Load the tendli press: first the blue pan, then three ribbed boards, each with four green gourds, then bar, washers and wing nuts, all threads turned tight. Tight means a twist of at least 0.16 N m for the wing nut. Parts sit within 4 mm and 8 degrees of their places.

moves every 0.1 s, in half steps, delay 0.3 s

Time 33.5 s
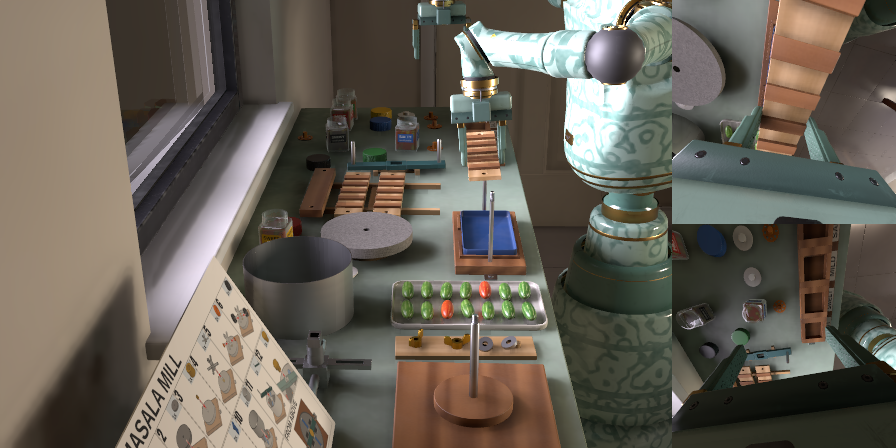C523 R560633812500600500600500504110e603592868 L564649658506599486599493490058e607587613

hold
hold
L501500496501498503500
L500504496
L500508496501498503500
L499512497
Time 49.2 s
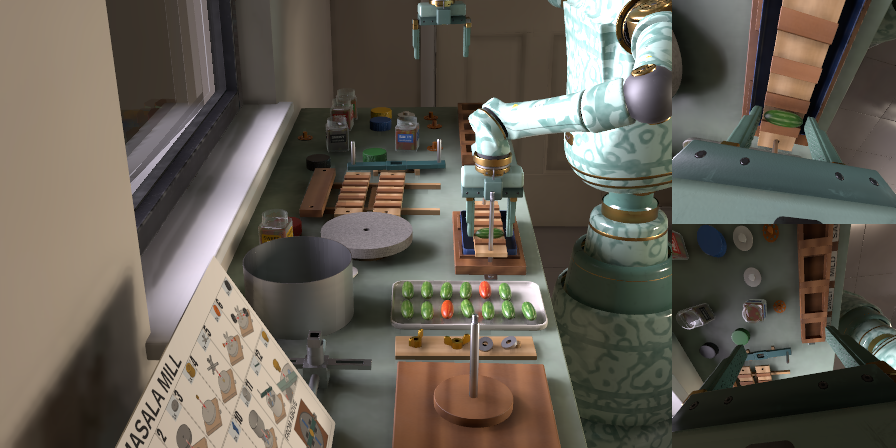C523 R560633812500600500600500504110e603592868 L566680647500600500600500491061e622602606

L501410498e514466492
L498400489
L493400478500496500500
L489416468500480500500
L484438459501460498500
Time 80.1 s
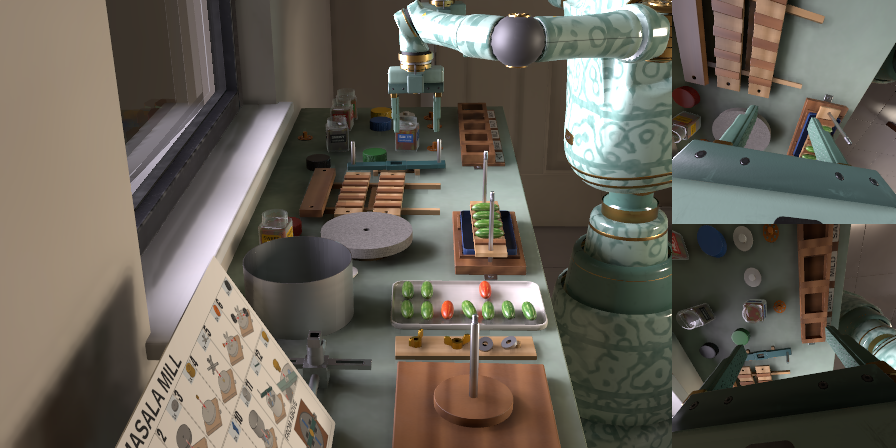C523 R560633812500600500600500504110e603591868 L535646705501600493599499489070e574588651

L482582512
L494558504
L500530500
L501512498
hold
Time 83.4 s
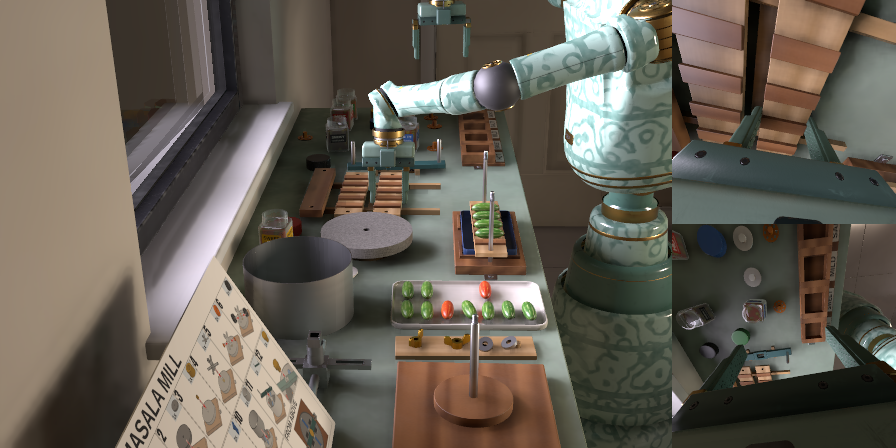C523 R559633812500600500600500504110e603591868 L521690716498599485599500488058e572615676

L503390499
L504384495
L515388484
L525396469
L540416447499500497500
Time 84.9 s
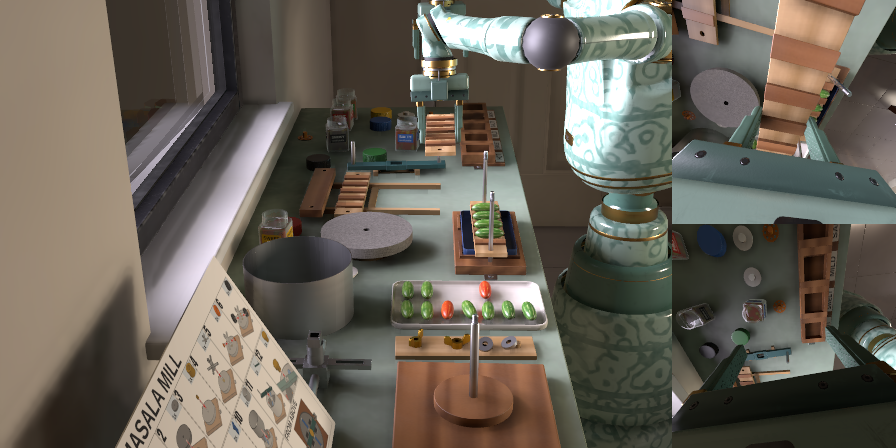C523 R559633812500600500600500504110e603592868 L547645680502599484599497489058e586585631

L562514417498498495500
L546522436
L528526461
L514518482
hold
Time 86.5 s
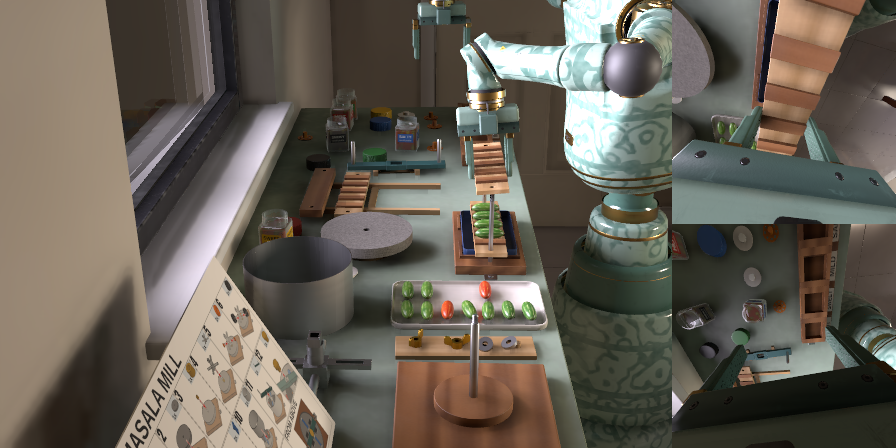C523 R560633812500600500600500504110e603592868 L566654652507599486599492490058e614591609

hold
L502504501
L500508500
L500514500
L500516500
L499516502
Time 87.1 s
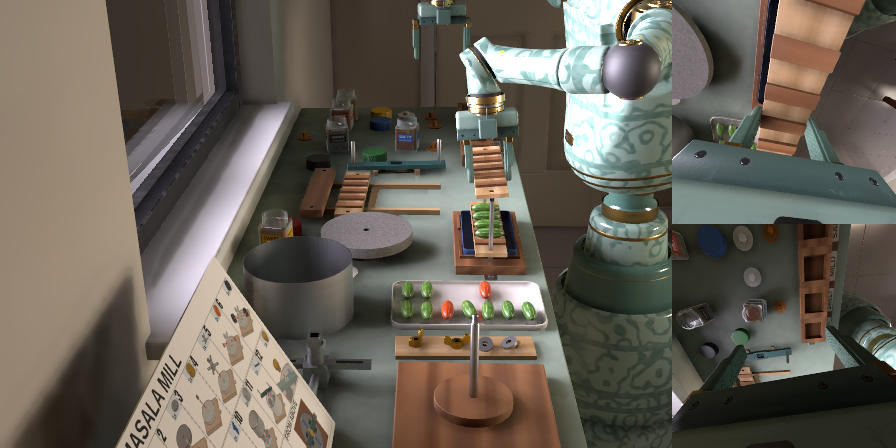C523 R560633812500600500600500504110e603592868 L566655652506599486599492490058e613592609

L500516500
hold
hold
hold
L501514503501500509500
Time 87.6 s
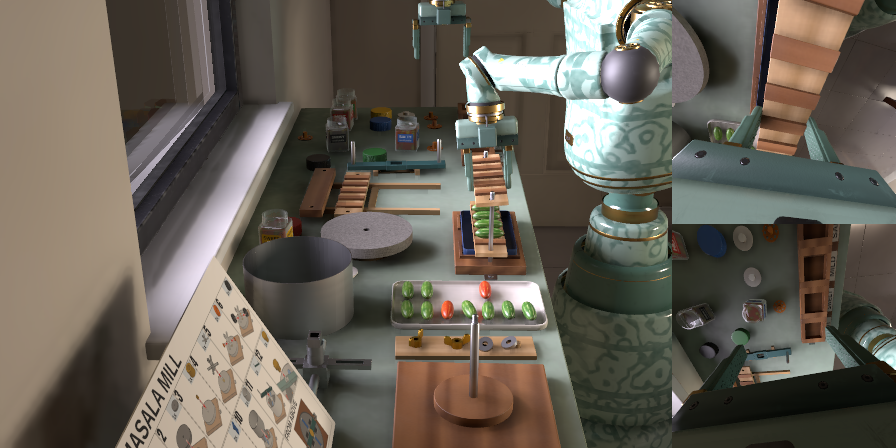C523 R560633812500600500600500504110e603592868 L566660652507599486599492490058e613594609

L502532501503500514500
L502548501505500510500
L502556501502500505500
L502552501
L502542501
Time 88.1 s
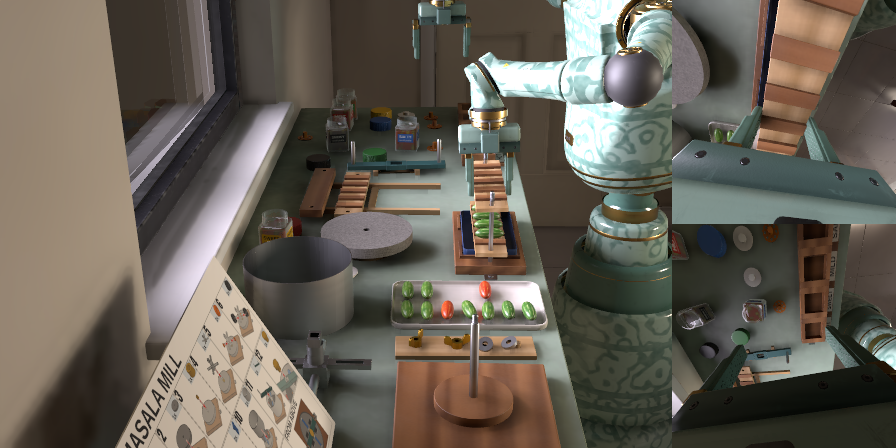C523 R560633812500600500600500504110e603592868 L566663653501599486599497490058e615596608

L502530501
L502520501
L500510500
hold
hold
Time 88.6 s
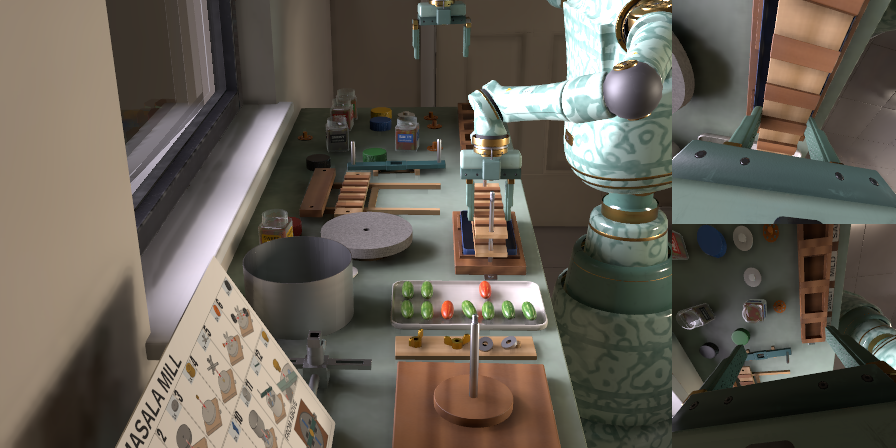C523 R559633812500600500600500504110e603592868 L566676653499599487599499490058e615601609

L502498501
L502498501500500500513
hold
hold
hold
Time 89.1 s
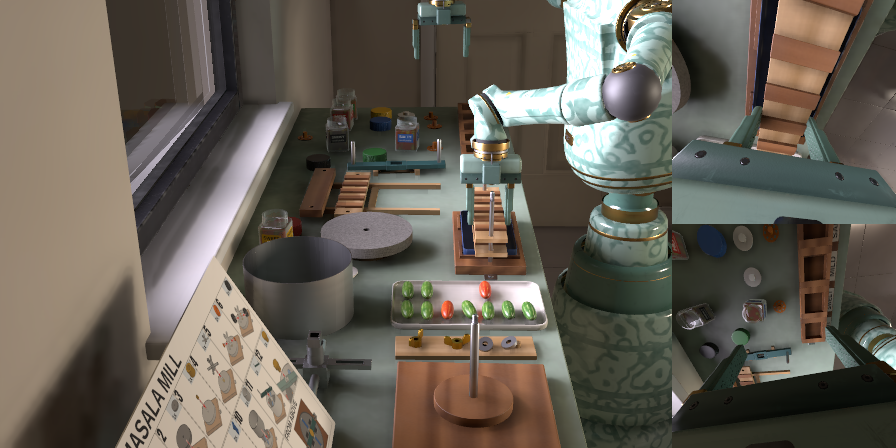C523 R560633812500600500600500504110e603592868 L566677653499599487599499490058e614601609

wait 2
L500480500
L501456503
L500426506
L499404513500498500500e498460499
L498392521506494500500e497454501
L498388527511488498500
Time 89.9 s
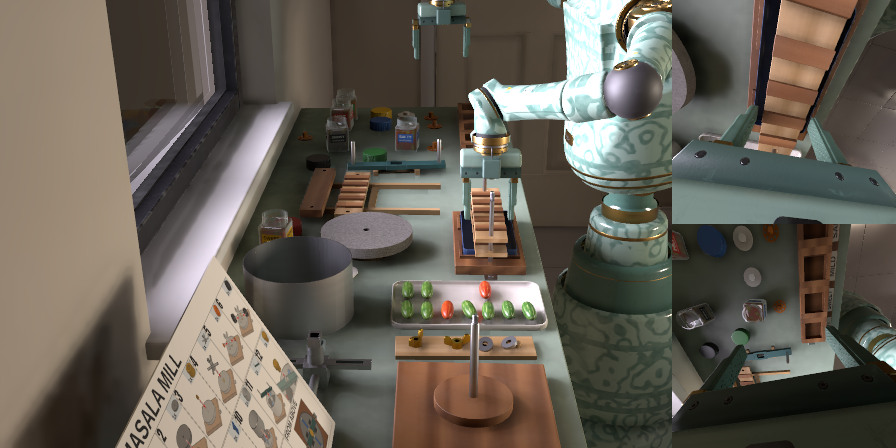C523 R559633812500600500600500504110e603592868 L566673653499599487599500490071e615600609

L499392532513484499500
L498398533513484499500
L497418529511488498500
L498442521509492499500
L498470510
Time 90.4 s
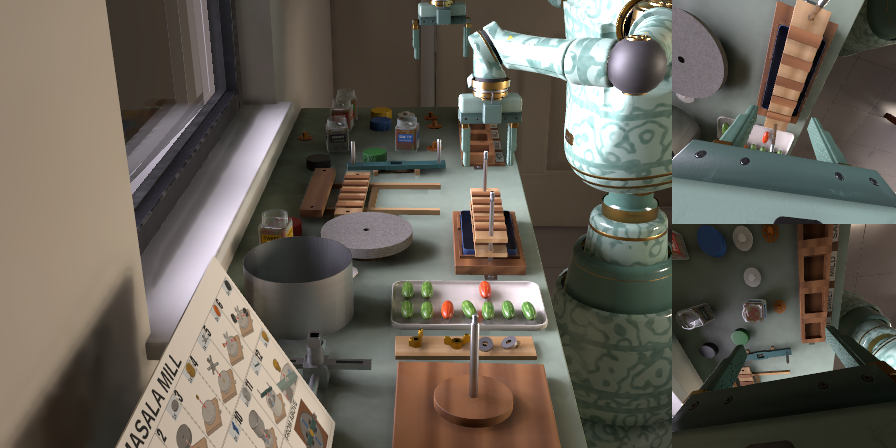C523 R560633812500600500600500504110e603592868 L565649658500600493600500496071e615589608

hold
hold
L502500501
hold
hold
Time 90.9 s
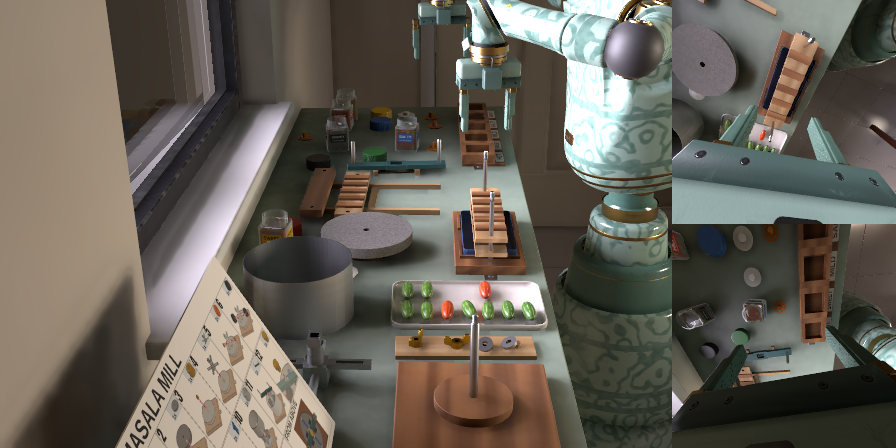C523 R560633812500600500600500504110e603592868 L564633663500600500600500504071e614584609

B501503502
B505510507
B510521515
L498502495 B515532523
B519541529
B522548534
B524553537
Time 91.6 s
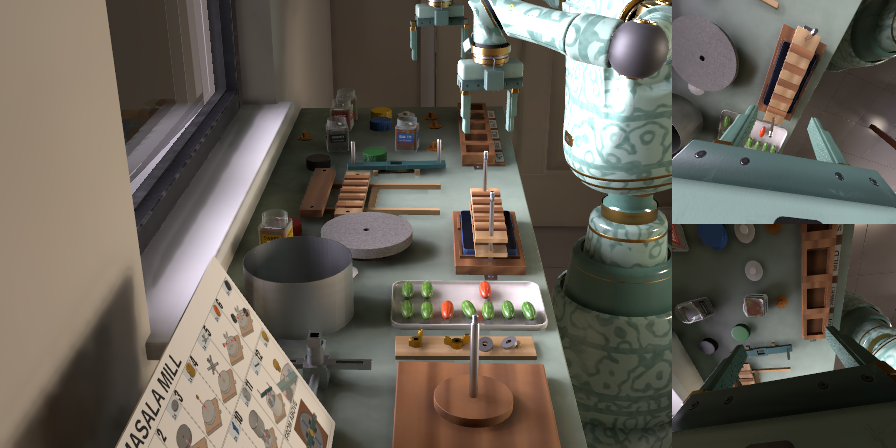C523 R557633807500600500600500506110e598592863 L565633658500600499600500506071e615584604

B524555538
B524555538
B523551536
B521546532
B517537526
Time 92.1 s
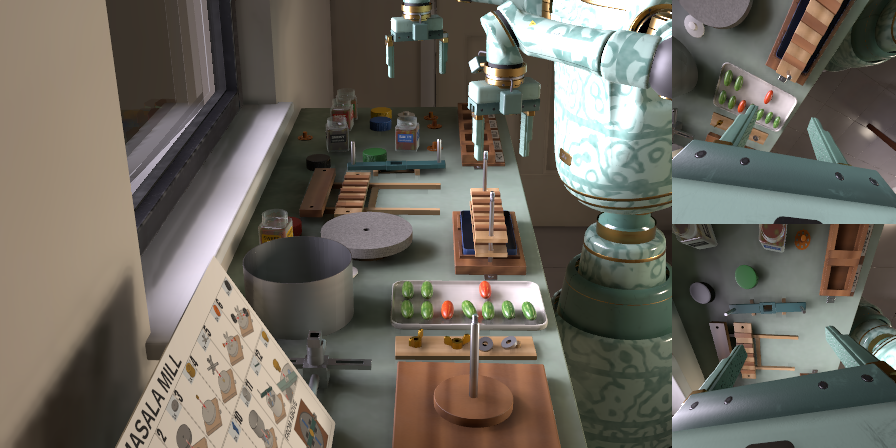C523 R540633767500600500598500518110e574592828 L566633620500600500598500518071e622584574

B512527520
B507516512
hold
hold
hold
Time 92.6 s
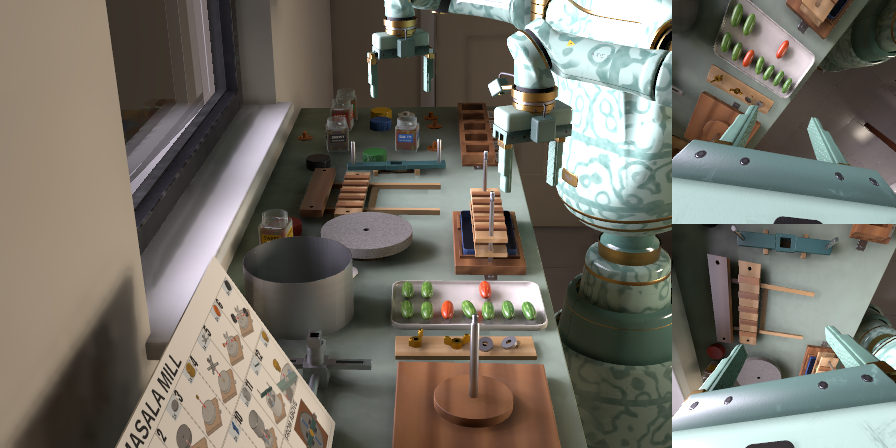C523 R530633732500600500596500528110e557592796 L571633589500600500596500528071e632584548

hold
hold
hold
hold
L491506507500494500490
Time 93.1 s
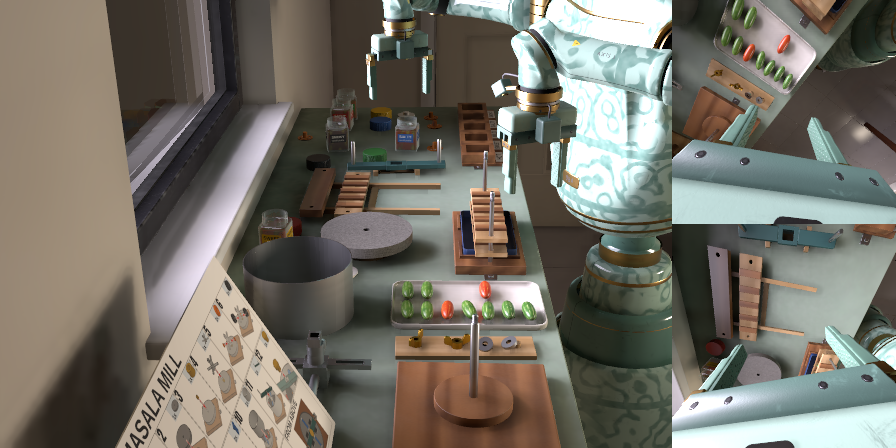C523 R529633728500600500596500529110e556592794 L572633586500600500596500529071e633584546

L480514512500484500500
L469524520500474500500
L458528526500466500500
L452532531500462500500
L451534533502460501500
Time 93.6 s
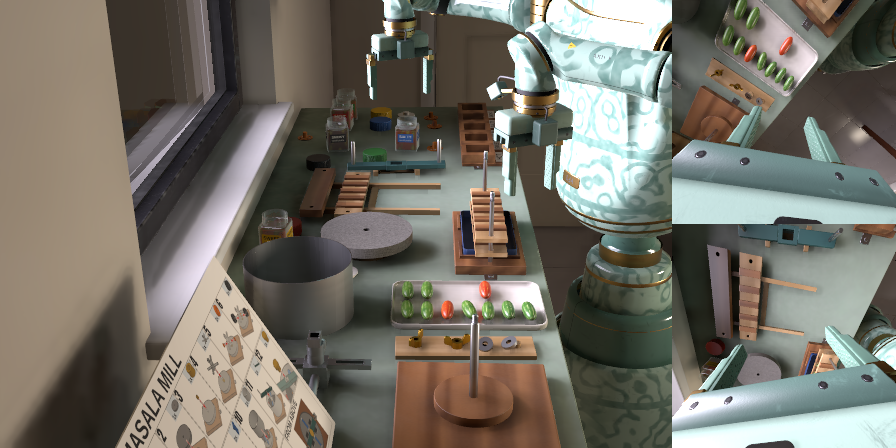C523 R529633728500600500596500529110e556592794 L570635587500600500594500534061e630584547

L451536533502458501500
L451536533500458500500
L449534532499460502500
L449536532499460502500
L449536532502460501500
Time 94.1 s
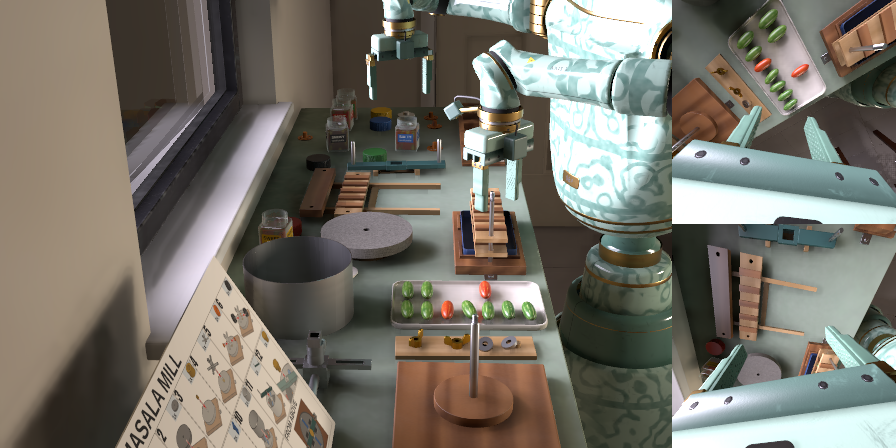C523 R529633728500600500596500529110e556592794 L558643594501600500577499564061e616585551

L449534532502460501500
L452534531500460500500
L452536531499460502500
L454538531501460503500
L458544526501462503500
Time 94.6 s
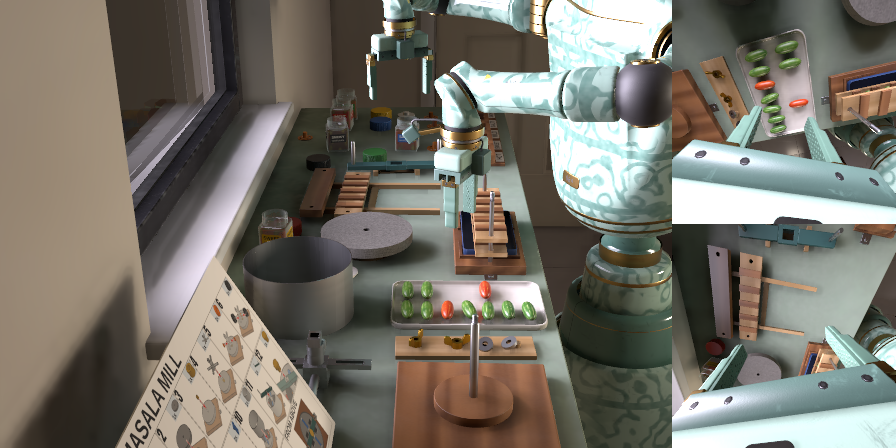C523 R529633728500600500596500529110e556592794 L546652602501600500553500585061e602587559

L472568517500474500500
L486592509
L495586502
L498560499
L501530498
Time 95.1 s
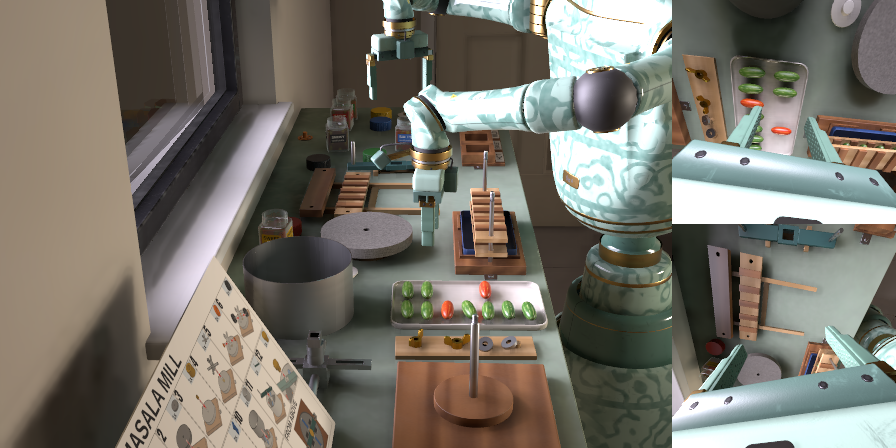C523 R529633728500600500596500529110e556592794 L533665609501600500519500598061e591593569

hold
hold
hold
hold
hold
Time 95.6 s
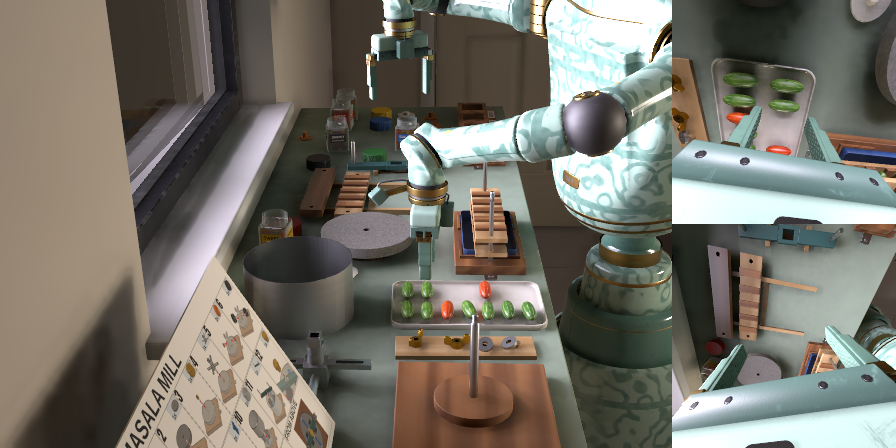C523 R529633728500600500596500529110e556592794 L533679610500600500519500598061e589601571

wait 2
L503514499500492500500
L502530501502484501500
L502540501502486501500
L500540500500490500500
L500534500
L500524500
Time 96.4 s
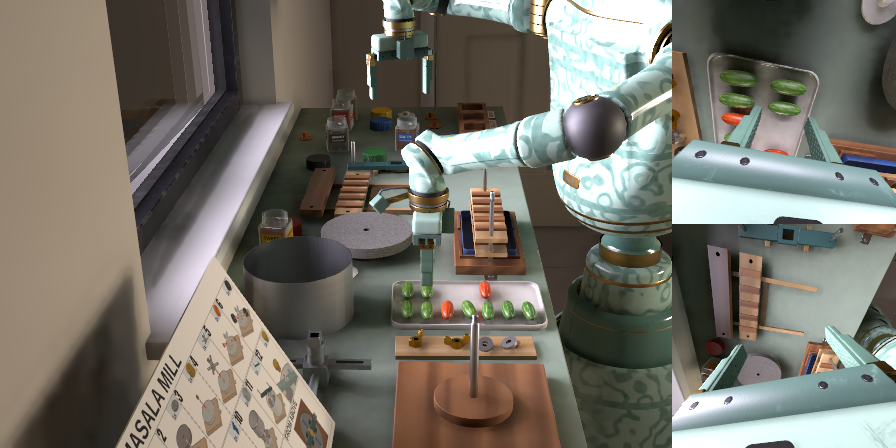C523 R529633728500600500596500529110e556592794 L533683610500600500512500599061e590603571

hold
L502502501
hold
L500500500500500500497
hold
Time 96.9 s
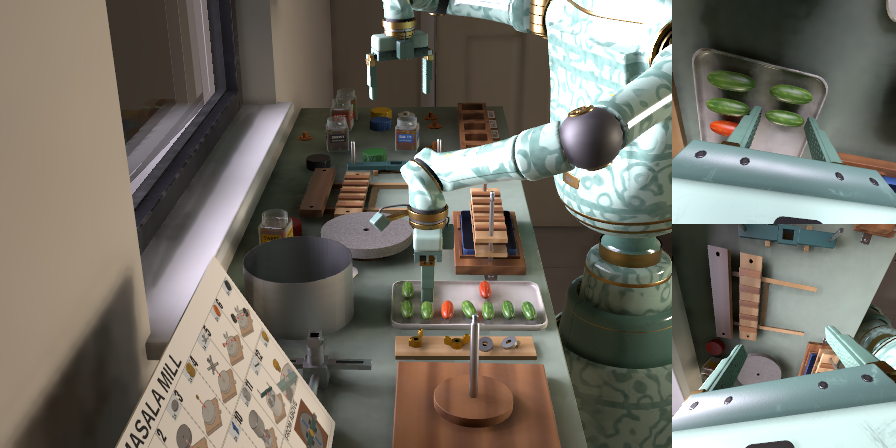C523 R529633728500600500596500529110e556592794 L533690610500600500509500600061e589607572

L500498500500500500497
L502498501
L502498501499500502497
hold
hold
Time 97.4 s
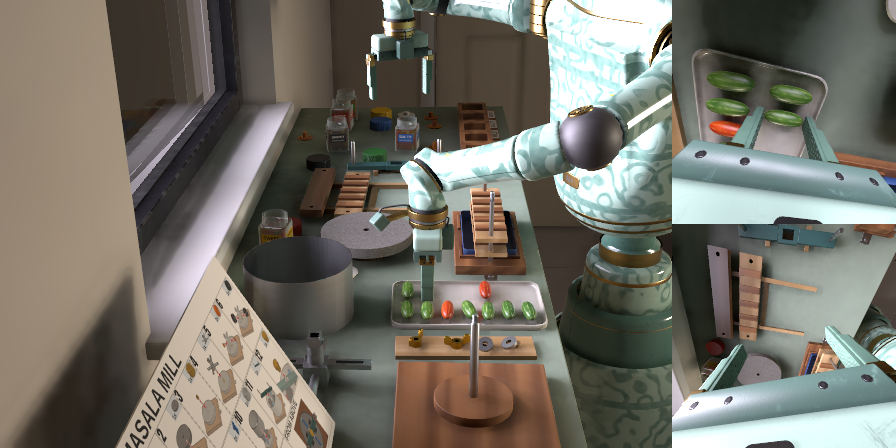C523 R529633728500600500596500529110e556592794 L533690610500600500509500600054e589607573

L500500500500500500497
hold
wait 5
L502480501
L502456501
L500424500
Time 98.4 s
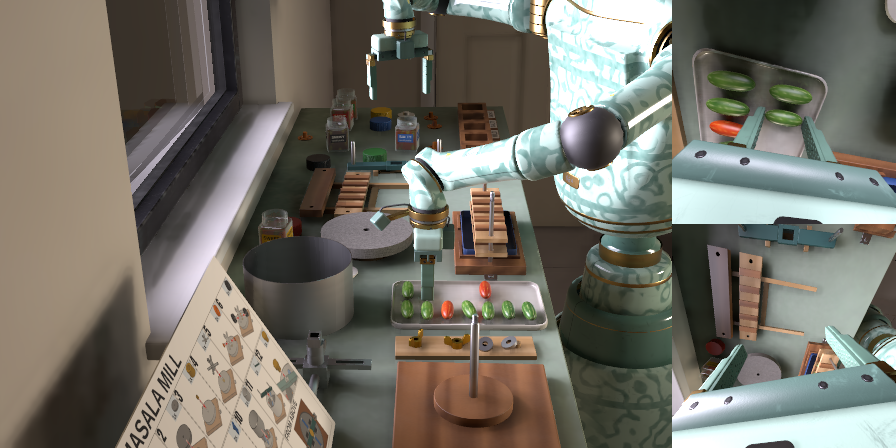C523 R529633728500600500596500529110e556592794 L533690610500600500509500600052e589607572

L502404501
L503390499e505430487
L505386504
L514388514
L525396525501504498500
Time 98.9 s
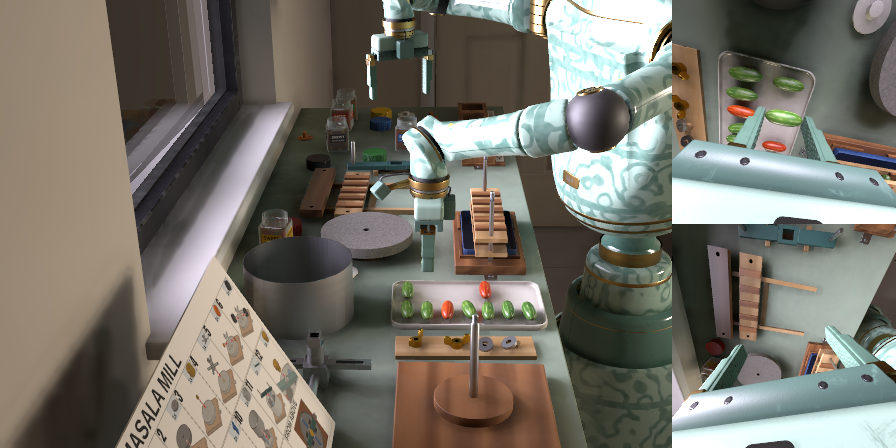C523 R529633728500600500596500529110e556592794 L533676610499600500509500600052e590600570

L533420532501528498500
L537444538500554500500
L539464543500570500500
L541476548500576500500
L548486553500580500500
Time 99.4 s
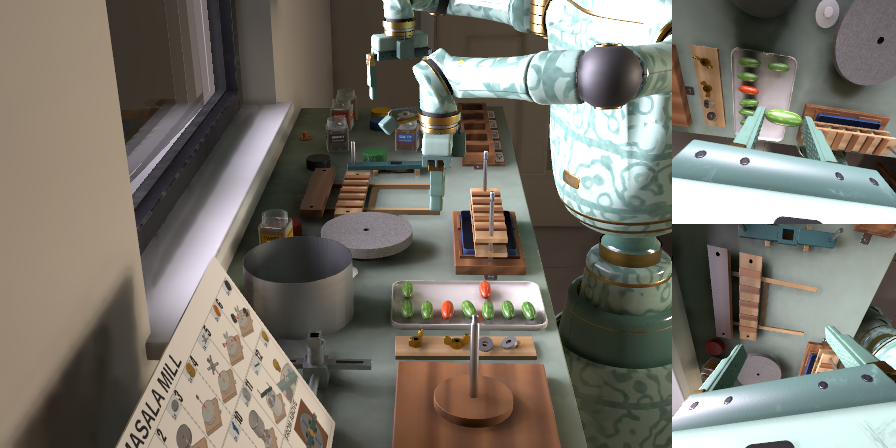C523 R529633728500600500596500529110e556592794 L538648615499600500522500598052e592583568

L553492557500580500500
L555498562500578500500
L557502563501578498500
L556504560501578498500
L553508557500576500500
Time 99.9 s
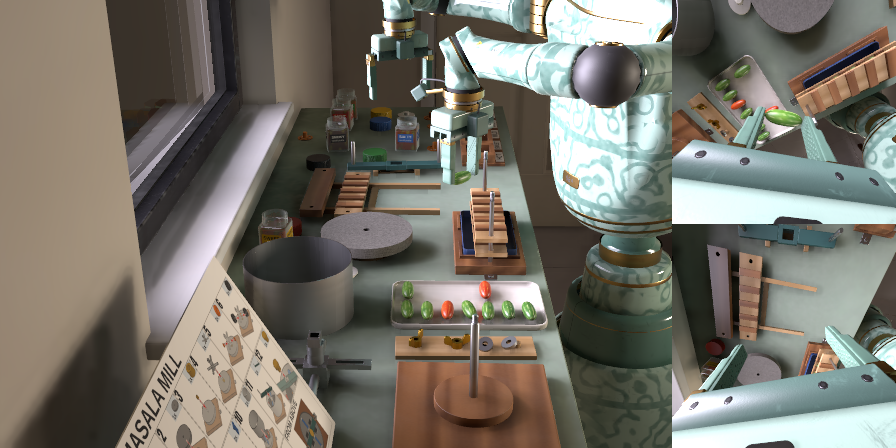C523 R529633728500600500596500529110e556592794 L550644629499600501580500560052e592583568

L545526550500568500500
L537546542500554500500
L524574526500530500500
L512592513
L505582504e503572503
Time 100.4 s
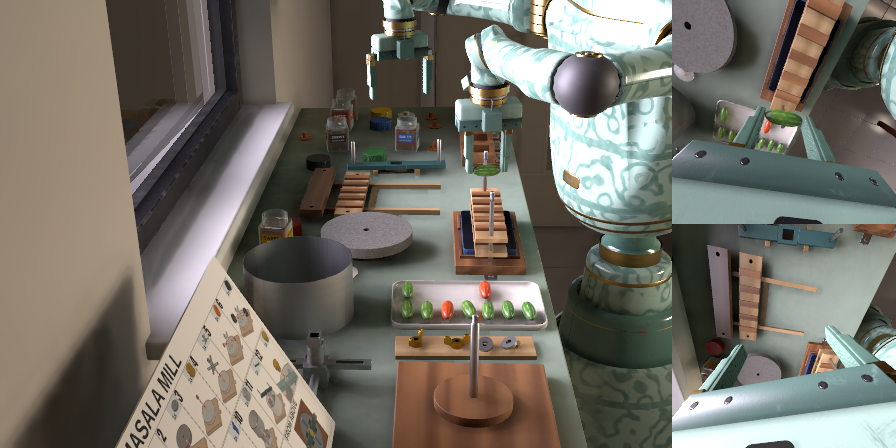C523 R529633728500600500596500529110e556592794 L563648644501600500600499498052e586587574

L502556501
L500528500502500501500
hold
hold
hold
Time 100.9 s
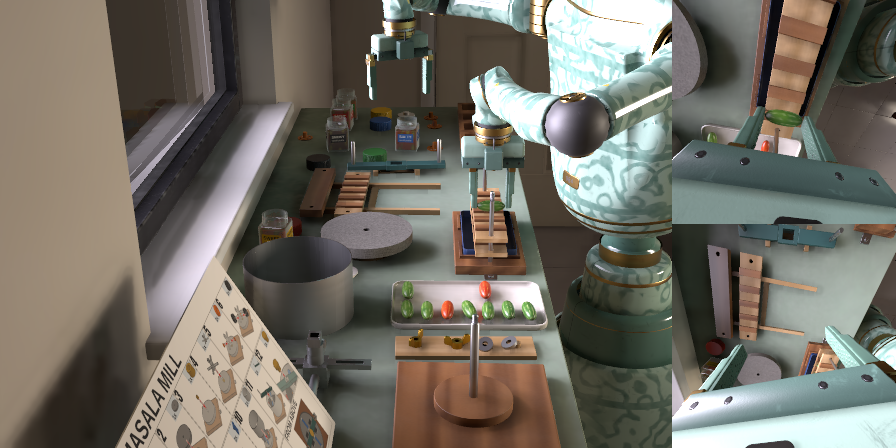C523 R529633728500600500596500529110e556592794 L565666646501600500599499490052e585604576

L501514503497498501500
L501526503497496503500
L501530503
L499524502
L500514500
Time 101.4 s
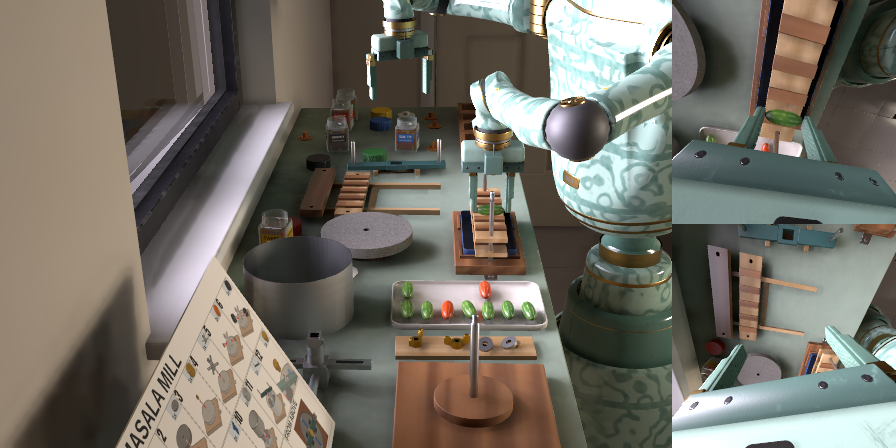C523 R529633728500600500596500529110e556592794 L565668647500600500599500490052e585605577

hold
hold
L502500501500500500509
hold
hold
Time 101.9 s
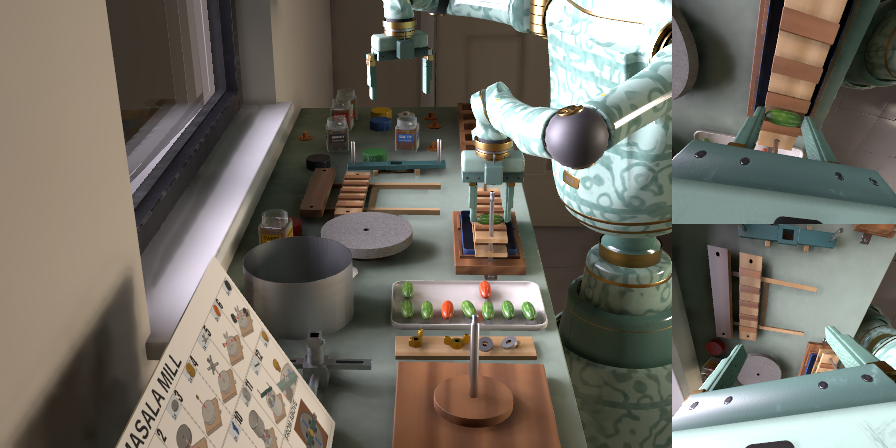C523 R529633728500600500596500529110e556592794 L565673647499600500600501491052e585609577

hold
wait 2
L500482500
L500460500
L499430497
L496410494500496500500
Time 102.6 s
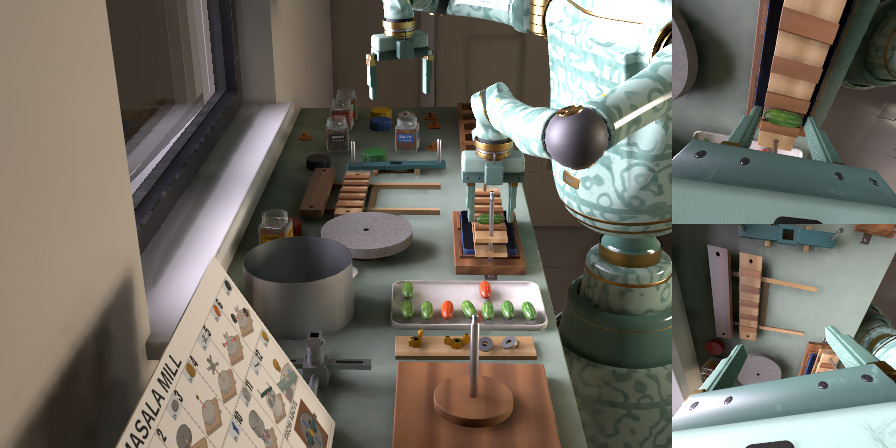C523 R529633728500600500596500529110e556592794 L565673647500600500600500491061e585609578

L484412485500484500500
L468430471498468499500
L452456458501448498500
L442478450501432498500
L436492443500424500500e515488482
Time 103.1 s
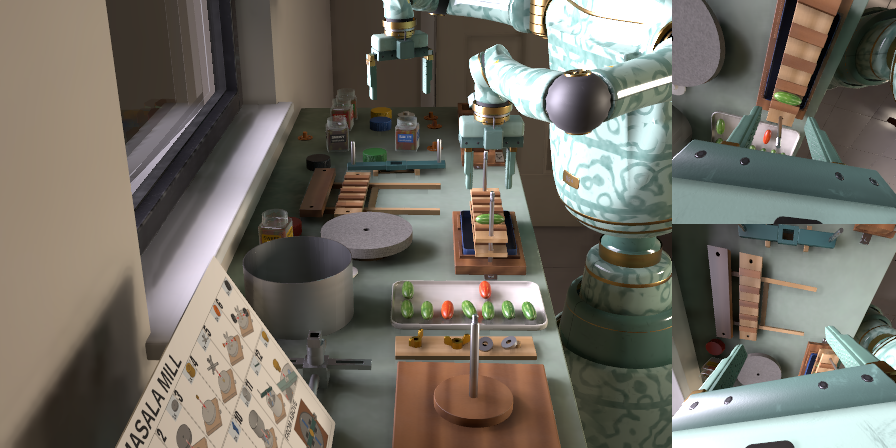C523 R529633728500600500596500529110e556592794 L563654645499600500600501499061e585595576

L433498440500424500500
L431500439500424500500
L431500439500424500500
L434504442500426500500
L439512446500426500500
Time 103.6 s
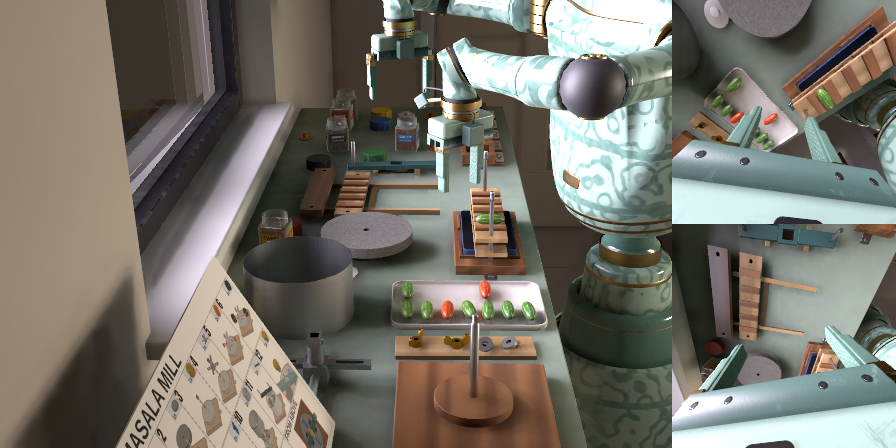C523 R529633728500600500596500529110e556592794 L547649630500600500581500558061e588588572

L447520454500424500500
L453532460499428502500
L458556464499452502500
L463578468499476502500
L474594479
